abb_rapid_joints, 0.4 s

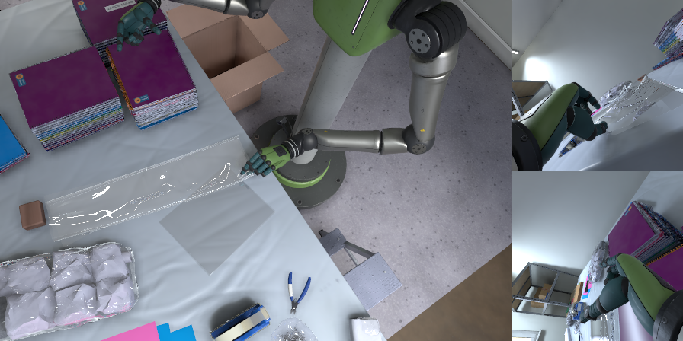R joints 13 13 26 93 85 -68 38, 578 -294 261, 26 96 13, 95 -22 -23, 72, tips 15 -12 123, 16 105 124, 6 43 74, -10 40 66, -22 39 60. L joints -4 27 -44 97 -94 -46 115, 491 137 36, 83 -2 -55, -55 2 -83, 17, tips 15 -25 124, 15 -69 125, 7 -44 74, -10 -40 66, -21 -39 60. Camera 832 473 1163, -30 -26 -92, -80 59 9
T_ROB_R: MoveAbsJ [12.7,13.3,25.7,92.6,85.3,-67.5,37.7], vmax, fine, tool0;
T_ROB_R: g_MoveTo 71.7;
T_ROB_R: Set_thumb [15.1,-12.3,123.0];
T_ROB_R: Set_index [15.6,105.5,123.8];
T_ROB_R: Set_middle [5.9,43.4,74.1];
T_ROB_R: Set_ring [-10.1,40.2,66.2];
T_ROB_R: Set_little [-21.7,38.9,60.1];
T_ROB_L: MoveAbsJ [-4.0,27.3,-44.4,96.6,-94.1,-45.7,115.1], vmax, fine, tool0;
T_ROB_L: g_MoveTo 16.6;
T_ROB_L: Set_thumb [14.9,-24.9,123.9];
T_ROB_L: Set_index [15.3,-69.1,125.4];
T_ROB_L: Set_middle [6.6,-43.8,74.4];
T_ROB_L: Set_ring [-9.9,-39.9,66.0];
T_ROB_L: Set_little [-21.4,-38.9,59.6];

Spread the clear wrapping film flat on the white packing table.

T_ROB_R: g_MoveTo 71.6;
T_ROB_R: Set_thumb [14.9,-12.0,123.1];
T_ROB_R: Set_index [15.7,105.6,124.2];
T_ROB_R: Set_middle [5.9,43.4,74.0];
T_ROB_R: Set_ring [-10.2,39.7,66.3];
T_ROB_R: Set_little [-21.5,39.0,60.2];
T_ROB_L: MoveAbsJ [-2.5,26.4,-44.2,95.2,-93.6,-44.9,115.0], vmax, fine, tool0;
T_ROB_L: g_MoveTo 16.5;
T_ROB_L: Set_thumb [15.1,-24.2,124.0];
T_ROB_L: Set_index [15.4,-69.5,125.5];
T_ROB_L: Set_middle [6.6,-43.9,74.0];
T_ROB_L: Set_ring [-10.0,-39.9,66.0];
T_ROB_L: Set_little [-21.5,-39.4,59.2];
